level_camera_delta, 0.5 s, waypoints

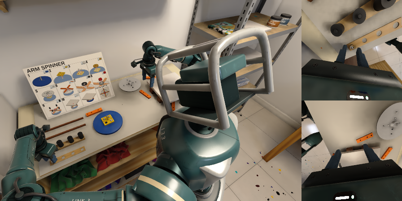R 13 582 736, 0 100 0, -55 0 84, 70. L -429 729 316, 0 100 0, 98 0 -19, 30. Base. Camera 771, 4 71 70, 100 -5 0

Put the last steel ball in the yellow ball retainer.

R500500500 L501517500500500500500
